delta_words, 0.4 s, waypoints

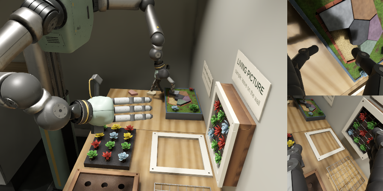R -41 365 560, 68 36 64, 73 -42 -54, 126, tips 0 -75 145, 23 74 147, 0 74 147, -23 74 147. L 149 633 1195, 32 94 -8, 74 -30 -61, 63, tips 0 41 145, 23 -97 134, 0 -40 146, -23 -101 130. Base. Camera 721, 1 49 87, 100 -1 0

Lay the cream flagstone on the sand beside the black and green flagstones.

R down 1 near 1 tipaway 0 L left 81 down 25 away 92 tipaway 6 cw 4 tipleft 18 open 3t500502500i500494494m500499500r500499499 B500500500
